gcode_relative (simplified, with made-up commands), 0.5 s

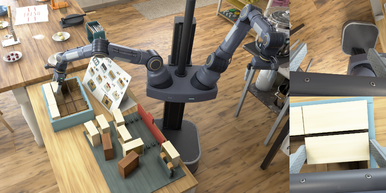R 101 -837 115, 18 -36 -92, -89 -46 1, 110. L 362 329 456, 0 0 -100, 0 -100 0, 110. Base. Camera 1408 -217 1314, -72 -1 -70, -4 100 2

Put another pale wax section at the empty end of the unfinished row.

T1 G91 G1 X29.5 Y39.7 Z46.3 A0.8 B0.7 C0.0 S110.0
T2 G91 G1 X-0.4 Y0.3 Z0.0
